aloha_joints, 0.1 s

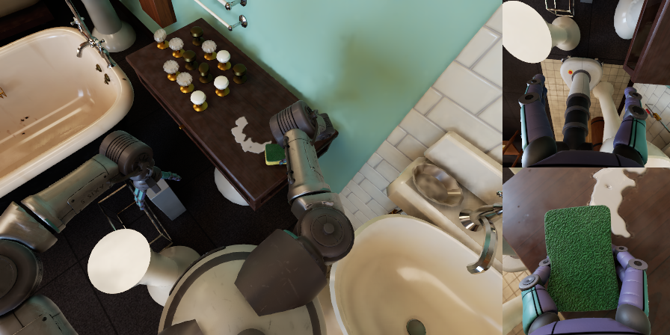R joints 89 31 -37 72 -90 75 112, 291 -394 708, 37 48 -80, 79 -61 0, 52, tips 0 -38 96, 8 25 98, -8 26 98. L joints 116 5 69 86 118 75 -17, 326 -21 913, 0 0 -100, 0 -100 0, 83, tips 0 50 96, 8 -49 97, -8 -49 97. Torso joints 249. Camera 28 -41 1467, 34 -29 -90, -65 -76 0
[2.028, 0.083, 1.210, 1.507, 2.062, 1.315, -0.296, 1.00, 0.000, 0.050, 0.096, 0.008, -0.049, 0.097, -0.008, -0.049, 0.097, 1.548, 0.550, -0.652, 1.250, -1.577, 1.301, 1.953, 0.63, 0.000, -0.038, 0.096, 0.008, 0.025, 0.098, -0.008, 0.026, 0.098, 0.249]

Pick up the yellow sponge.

[2.028, 0.084, 1.210, 1.507, 2.062, 1.314, -0.296, 1.00, 0.000, 0.050, 0.096, 0.008, -0.049, 0.097, -0.008, -0.049, 0.097, 1.548, 0.550, -0.652, 1.251, -1.577, 1.301, 1.953, 0.30, 0.000, -0.016, 0.094, 0.008, 0.014, 0.095, -0.008, 0.015, 0.095, 0.249]
